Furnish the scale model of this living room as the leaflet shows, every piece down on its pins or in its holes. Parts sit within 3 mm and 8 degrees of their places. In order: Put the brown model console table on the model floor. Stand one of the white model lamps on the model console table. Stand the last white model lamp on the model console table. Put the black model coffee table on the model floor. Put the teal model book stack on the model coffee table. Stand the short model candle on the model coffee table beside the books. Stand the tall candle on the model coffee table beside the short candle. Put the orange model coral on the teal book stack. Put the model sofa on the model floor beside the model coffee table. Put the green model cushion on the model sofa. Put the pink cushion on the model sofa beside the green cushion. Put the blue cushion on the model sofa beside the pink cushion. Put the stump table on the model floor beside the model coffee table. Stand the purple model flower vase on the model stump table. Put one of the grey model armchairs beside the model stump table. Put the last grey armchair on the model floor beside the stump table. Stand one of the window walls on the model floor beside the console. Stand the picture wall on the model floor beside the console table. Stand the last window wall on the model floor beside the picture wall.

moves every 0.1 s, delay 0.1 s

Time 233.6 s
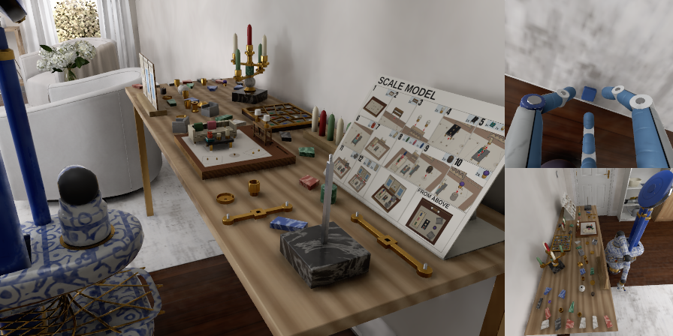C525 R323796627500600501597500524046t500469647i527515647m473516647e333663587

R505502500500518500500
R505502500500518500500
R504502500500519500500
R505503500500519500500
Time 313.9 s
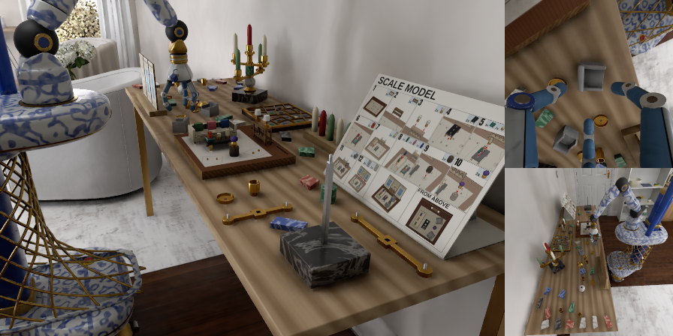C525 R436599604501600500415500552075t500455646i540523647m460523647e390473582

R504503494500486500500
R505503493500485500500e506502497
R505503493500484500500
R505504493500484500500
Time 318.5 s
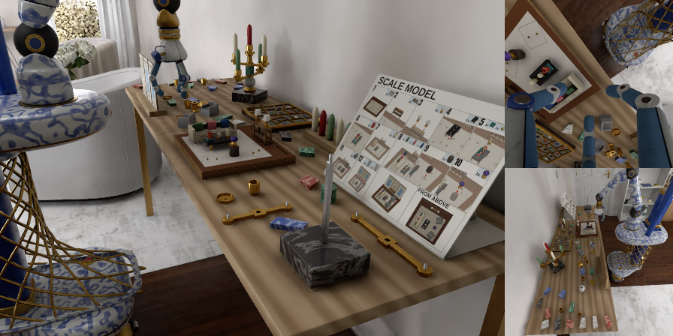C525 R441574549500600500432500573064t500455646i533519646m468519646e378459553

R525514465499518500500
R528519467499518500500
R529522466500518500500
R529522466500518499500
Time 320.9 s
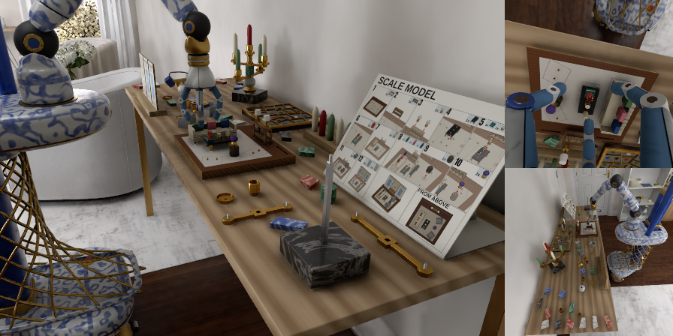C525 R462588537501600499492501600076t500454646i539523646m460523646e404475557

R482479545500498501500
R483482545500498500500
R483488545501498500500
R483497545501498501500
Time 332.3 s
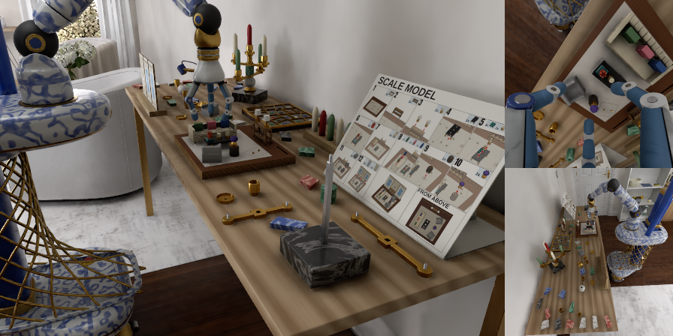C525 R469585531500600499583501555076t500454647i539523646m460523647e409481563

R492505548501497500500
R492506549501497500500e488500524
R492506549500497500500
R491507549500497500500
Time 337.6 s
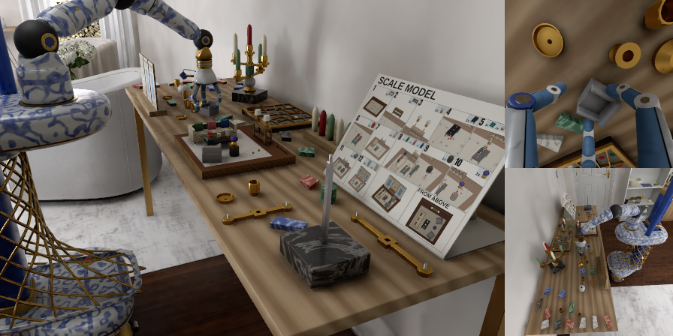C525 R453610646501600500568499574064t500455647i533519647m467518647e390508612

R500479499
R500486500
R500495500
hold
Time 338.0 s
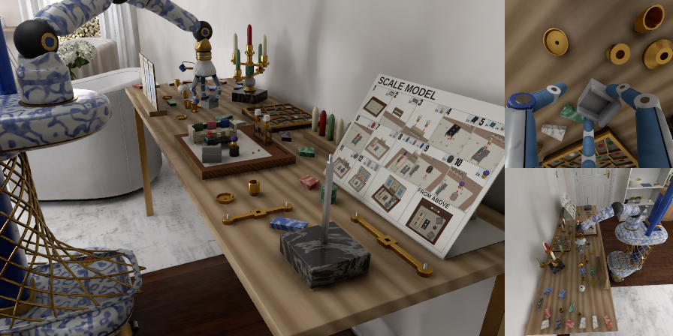C525 R453603646501600500568499574064t500455647i533519647m467518647e388504611

hold
R500497500
R501494499
R502488496500501500500
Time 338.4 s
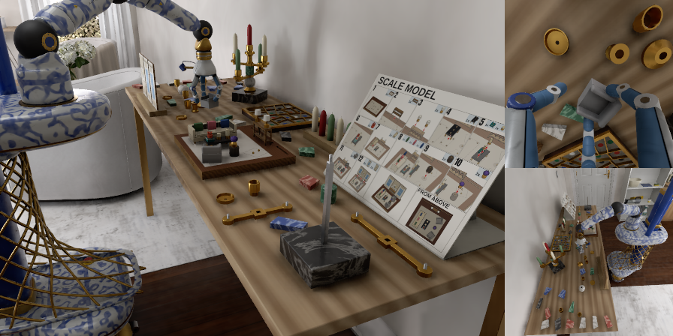C525 R453602646501600500568500574064t500455647i533519647m467518647e388503611

R504484490500504500500
R508483481500508500500
R512483471500511500500
R516485462500514500500e503486489
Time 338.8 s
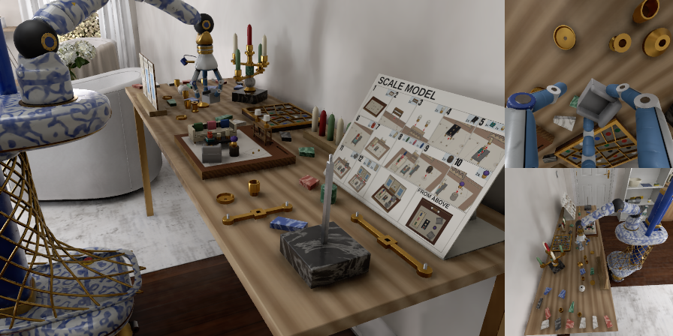C525 R455595639501600500574499567064t500455647i533519647m468518647e388499609

R519487456500517500500e506489489
R520489455500518500500
R520489453500518500500
R519489454500517500500
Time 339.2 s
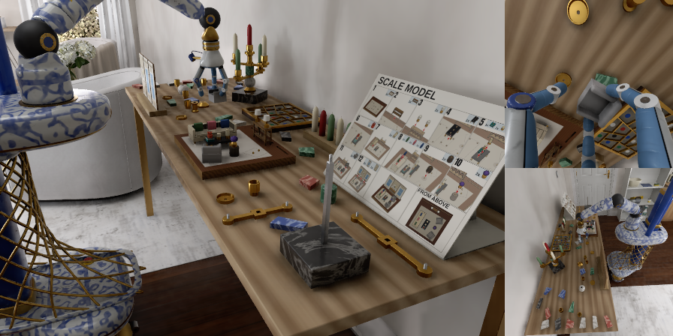C525 R463590620501600501589499546064t500455647i533519647m468518647e391493603

R519490454499517500500
R520490453499518500500e512498488
R520489453500518500500
R520489454500518500500
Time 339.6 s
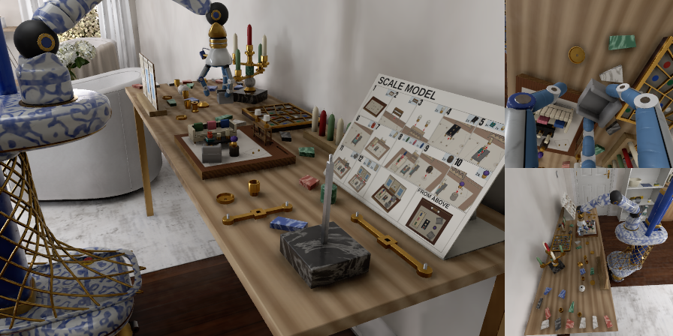C525 R472585599501600500598499520064t500455647i533519647m468518647e396490596

R520489454499518500500
R520490454499518500500
R520490454500518499500e517504485
R520490454500517499500
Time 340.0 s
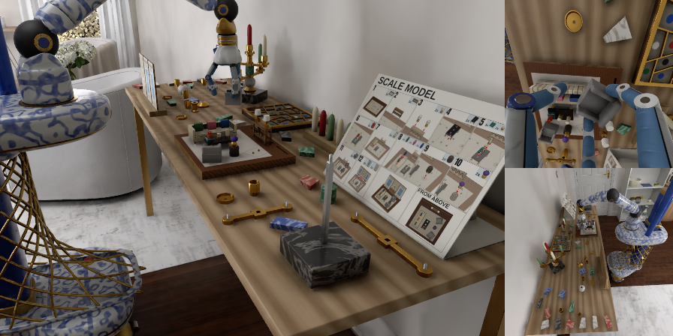C525 R480581578501600500600499492064t500455647i533519647m468518647e403490588

R519489454500517500500
R520489453500518500500
R520490454499518499500
R520490454499518499500
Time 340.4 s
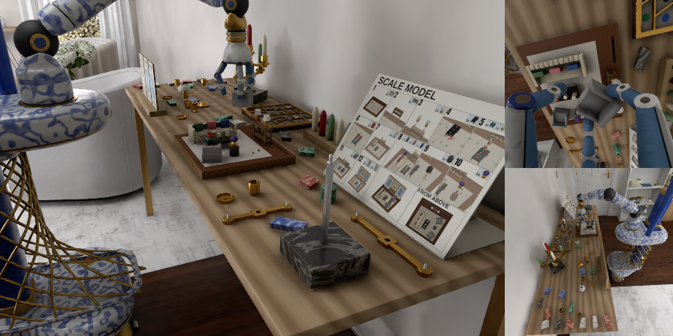C525 R489576557501600500594499465064t500455647i533519647m468518647e411492579

R519491455500517499500e520513475
R517497459500515499500e519514476
R515506466500513500500e517516478
R511519477500509499500e514517486
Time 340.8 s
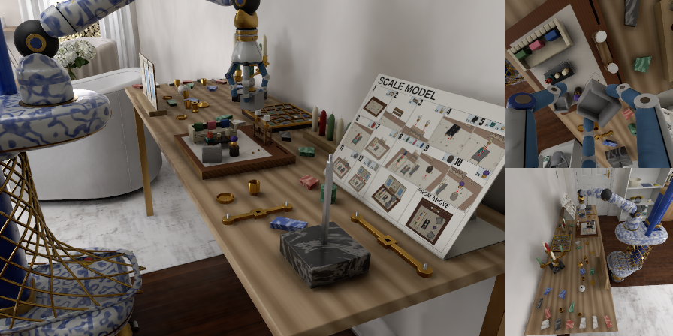C525 R496574538501600499582499443064t500455647i533519647m468518647e420498568

R506531485500505499500e510517493
R502539494500502499500e509518499
R501543499
R500538501
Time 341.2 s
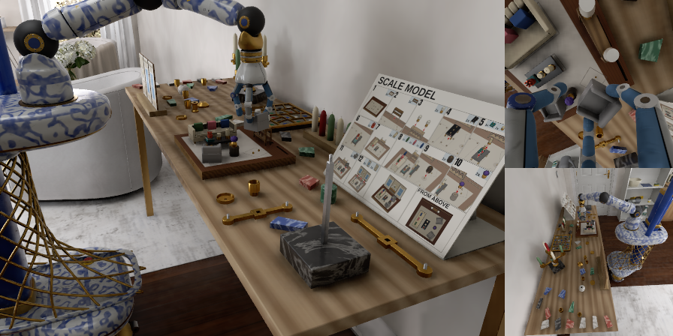C525 R499589532501600499578499437064t500455647i533519647m468518647e425506563

R499529500
R500519500
R500510500
R500504500
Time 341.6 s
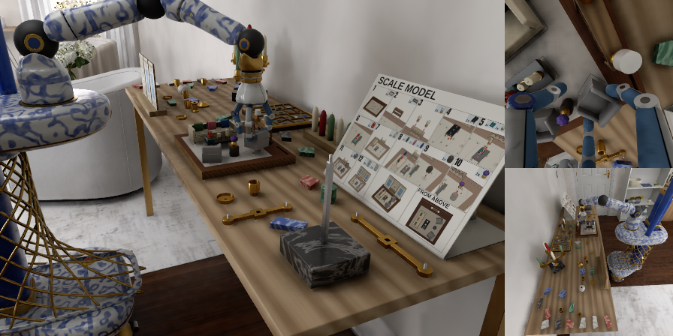C525 R499601532502600499578498437064t500455647i533519647m468518647e427512564

hold
hold
hold
R499502500
R499504499501500500500
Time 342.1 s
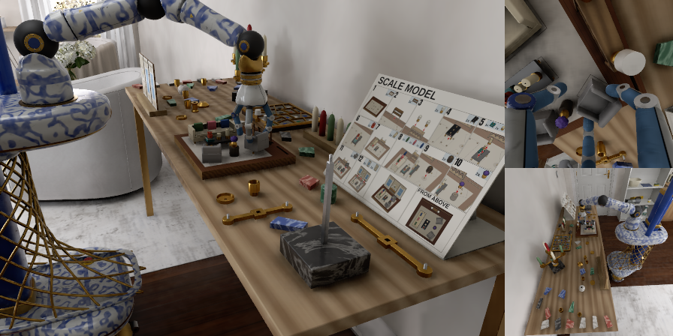C525 R499601532502600499578498437064t500455647i533519647m468518647e427513564

R500506499
R500506499
R500505500
R500503500
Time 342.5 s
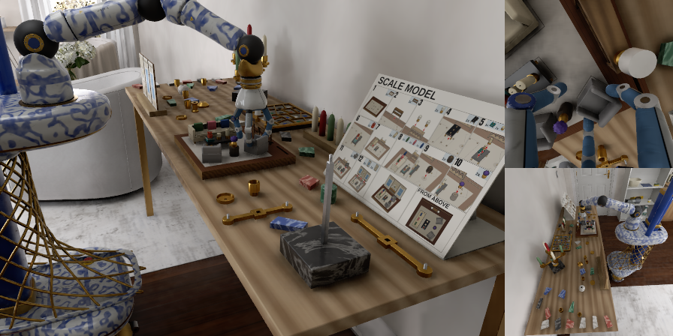C525 R499604532502600500578499437064t500455647i533519647m468518647e428514563

R500501500
hold
R500500500
hold
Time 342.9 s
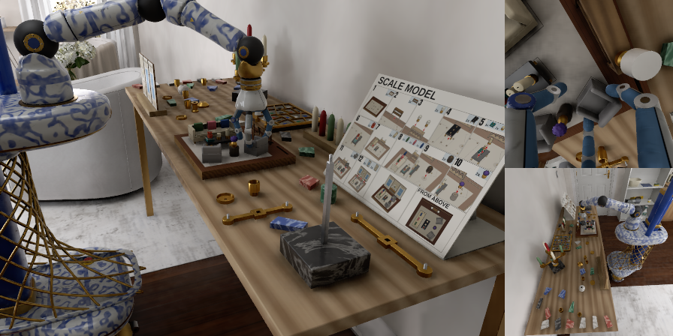C525 R499605532502600500578499437064t500455647i533519647m468518647e428514563

Ri506504500m492504500
Ri510506500m487508500
Ri514508499m485509499
Ri506503499m493505499
Ri499500500m502499500
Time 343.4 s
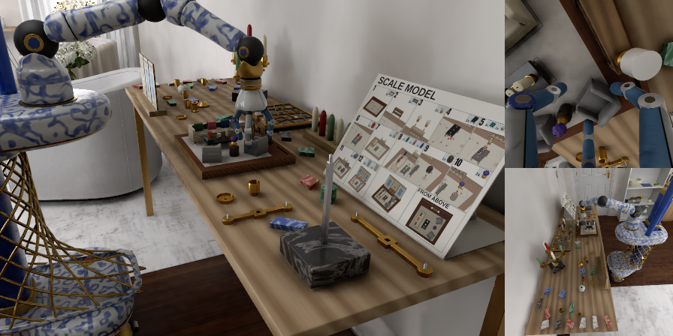C525 R499605532502600500578499437078t500455647i541523647m458524647e428514563

Ri495498500m506497501
Ri496498500
hold
hold
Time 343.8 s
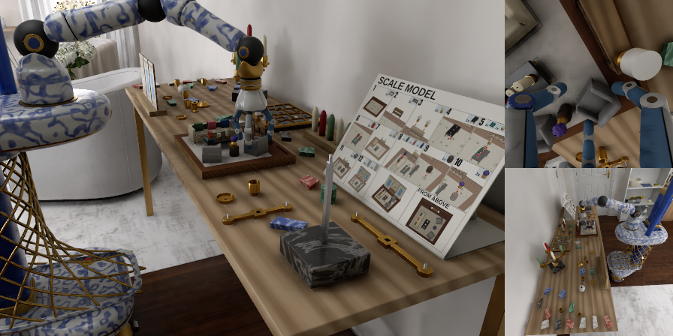C525 R499605532502600500578499437076t500455647i540523647m459523647e428514563

hold
R500496500
R500490500
R499481500
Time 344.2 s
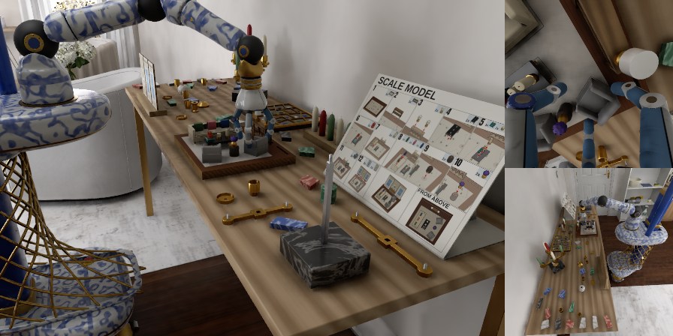C525 R499604532502600500578499437075t500455647i540523647m460523647e428514563

R499475500
R500475500
R500480500e498494501
R500489500
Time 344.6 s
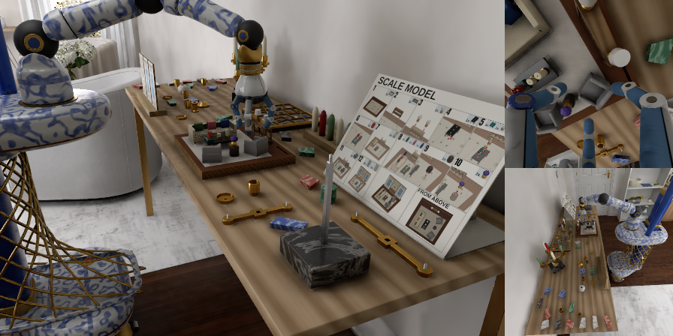C525 R499593532502600500578498437075t500455647i540523647m461523647e426509563

R500497500
hold
hold
R495498504500499500500t500506500i495497500m505497500
R489496508500498500500t500511500i490494500m510494500
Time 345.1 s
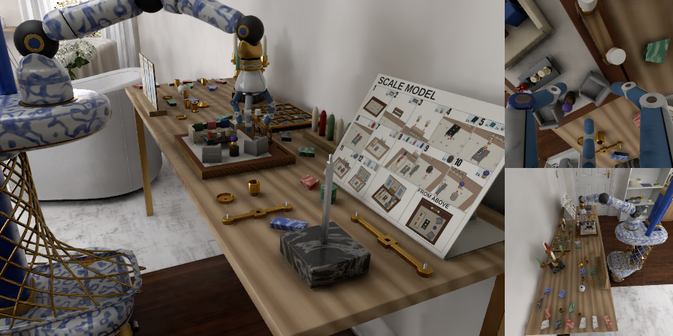C525 R499592532502600500578498437075t500455647i540523647m461523647e426508564

R481492515500496500500t500512500i490494500m511494500
R473489521500493500500t500512500i489494500m511494500
R466486527500492501500t500512500i489494500m511494500
R462484530500491501500t500504499i494497498m506497498e469470527
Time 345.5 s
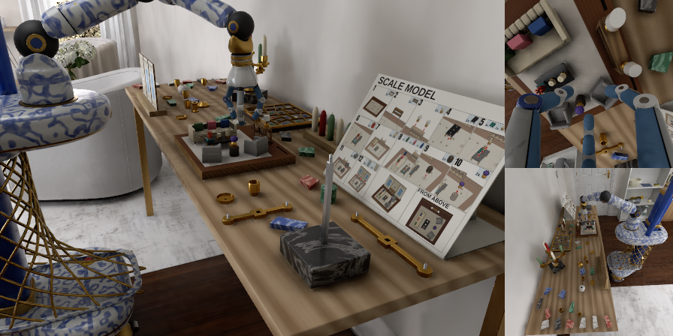C525 R491589538503600500582498443051t500467647i530517647m471517647e419499571

R460484531499490501500t500514495i482489492m519489492
R459484532499490501500t500503500i497498500m503498500
R459484531500490501500t500509497i489494496m511494496
R459484531500490501500t500496503i505503504m494503504
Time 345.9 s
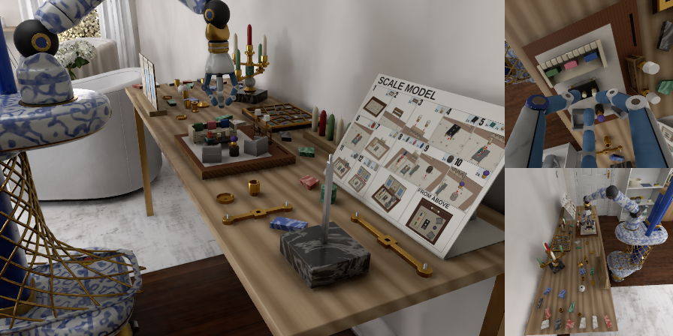C525 R474582553503600500590498455021t500480644i516509643m485509643e404485582

R460484532500490501500m495503502
R460484532499491501500e459479507
R460484531499491502500e458480505
R460484532500490501500e459480499
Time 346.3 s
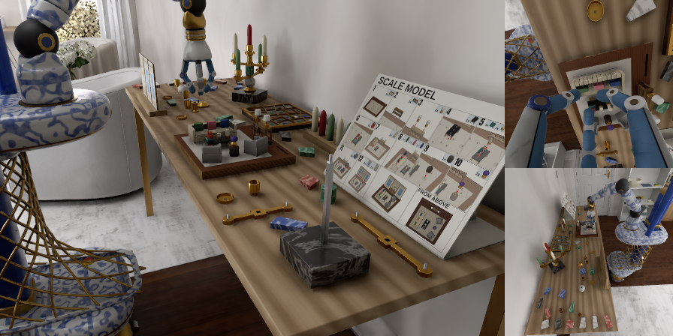C525 R456575567502600500595498470030t500476647i520512646m480511646e385473586

R462484533500490501500
R463486534500491501500
R466488538500490501500
R470491541500490501500
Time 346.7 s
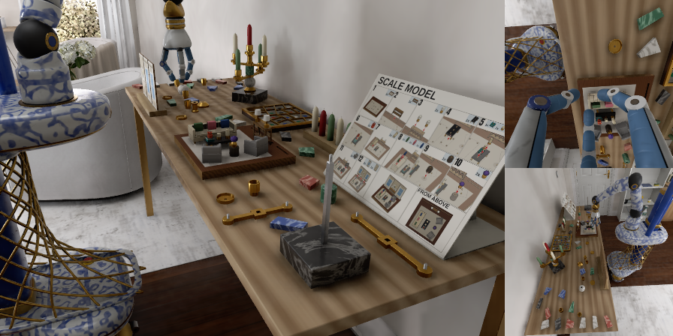C525 R439569582502600500599498484032t500476647i520512647m479512646e367465584

R473493545500490501500e478499504
R475494547500490501500
R476495547500490501500
R477496547500490501500
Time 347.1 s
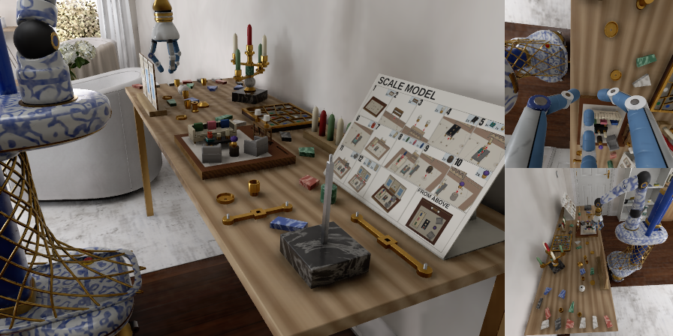C525 R426565602501600500600499500032t500476647i520512647m479512646e356463585

R476496547500490501500
R476495547501490500500e487507511
R476495546501490500500
R476496547501490501500
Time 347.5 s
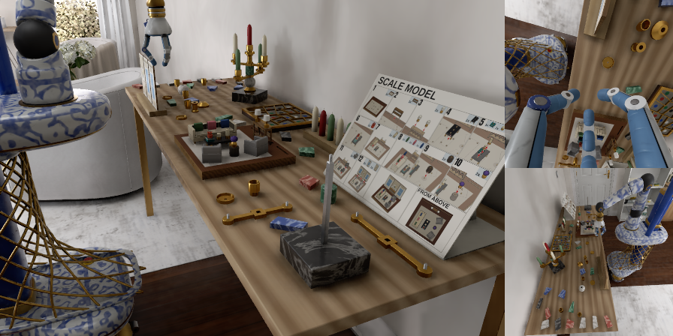C525 R416563623501600499599499516032t500476647i520512647m479512646e350466589

R477496547500490501500
R477495546500490500500
R478496542501491500500e493512515
R482497535501493501500e495511514
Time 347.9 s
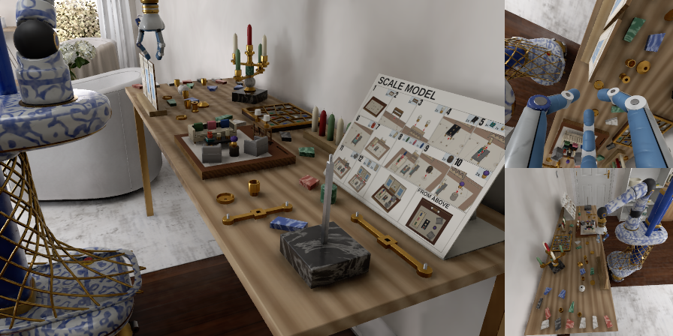C525 R406561645501600499595499531032t500476647i520512647m479512646e347470596

R488498525501495501500e498508510
R493499515501496500500
R497499506
R499499501
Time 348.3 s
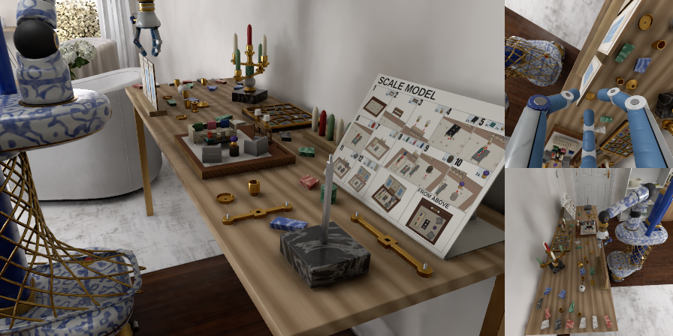C525 R400560657501600500592500539032t500476647i520512647m479512646e345474601

hold
hold
R500505500
R500511500
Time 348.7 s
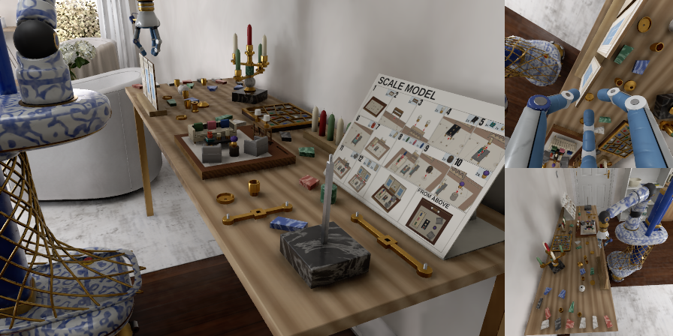C525 R400560657501600500592499539032t500476647i520512647m479512646e345474601

R500515501
R500518501
R500517500
R500515499
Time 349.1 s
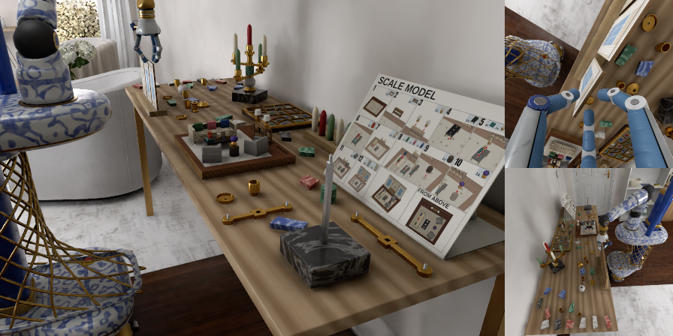C525 R400568657501600500592499539032t500476647i520512647m479512646e346476603

R500512499
R500508500
hold
hold
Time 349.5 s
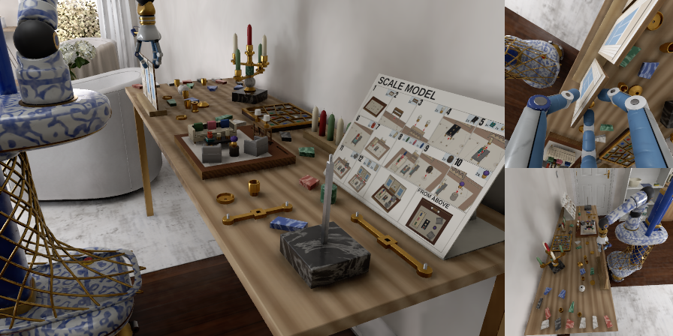C525 R399572657501600500592500539032t500476647i520512647m479512646e346478605

R500500500
hold
Rt500504500i497498500m502499500
Rt500509500i492495500m507496500
Rt500513500i489494500m510494500
Rt500506500i495497500m510494500
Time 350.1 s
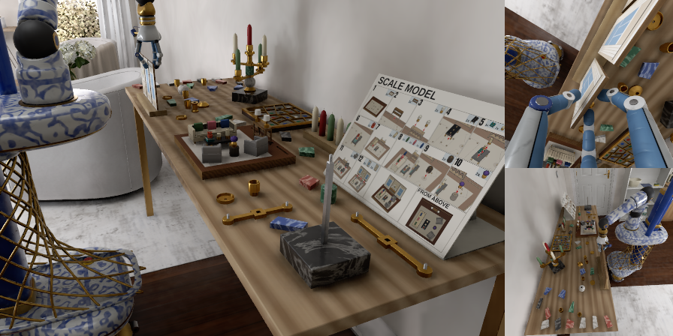C525 R399572657501600500592499539027t500479647i518511647m481511647e346478605

Rt500505500i495497500m505497500
Rt500505498i494496497m505497498
Rt500514492i483490489m514492490
Rt500521487i476486481m523487482
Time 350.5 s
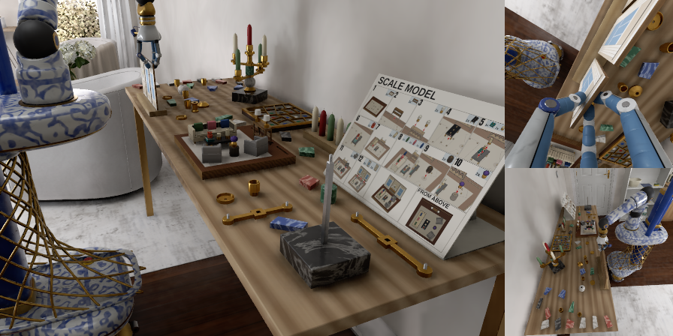C525 R399572657501600500592499539010t500487647i511507647m489507647e346478605

Rt500517490i484489488m516489488
Rt500518490i486487489m514488489
Rt500521488i482485486m517486486
Rt500522487i481484485m518485485
Ri482484485
R501499500t500519488i484485486m516486487
R501497500t500518489i486486488m514486489
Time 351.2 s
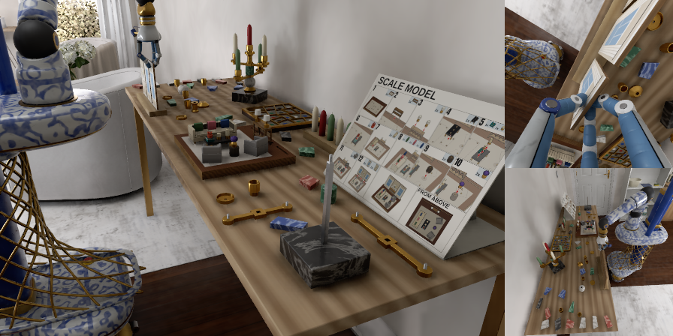C525 R399572657501600500592500539001t500490646i505506644m494506643e346478605

R500494500t500518490i487486489m513487490
R500487500t500517490i488487490m512487490
R501481499t500517491i484489488m515490489
R504477495t500516491i485489489m514490490e499493492
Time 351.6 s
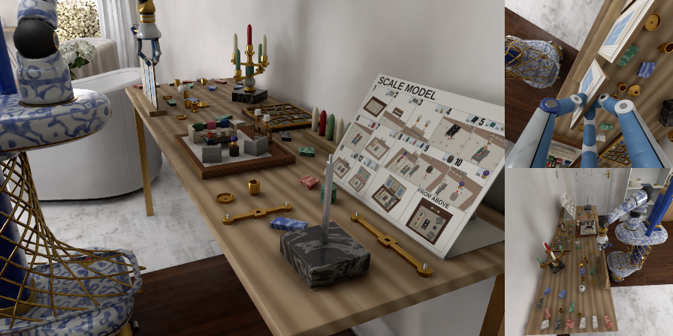C525 R400569658501600500592499539002t500489646i505505644m494505644e346477604

R508475491t500515491i486490489m513491490e501492491
R516480483t500515492i487490490m512491491e506491490
R523486476500500501500t500514492i488490491e511491490
R529491471m511492492
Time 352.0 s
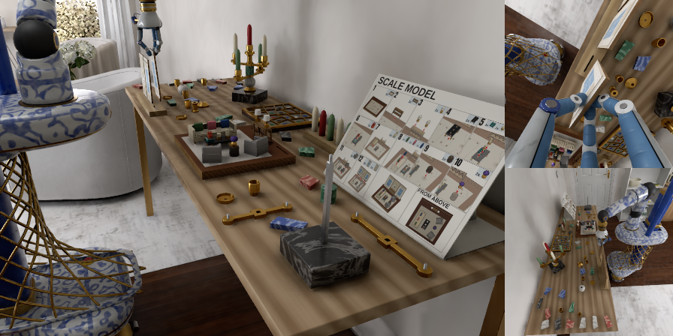C525 R403560653501600500592499539002t500489646i505506644m494506644e347473599

R532495468
R534497466
R534497466
R533497466499500500500
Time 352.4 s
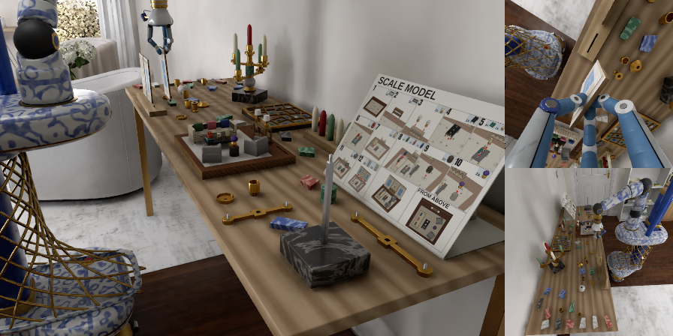C525 R417557639500600501592500539002t500489646i505506644m494506644e354469594

R533497467e516499497
R534497467e517501498
R533497467e518501497
R529497470
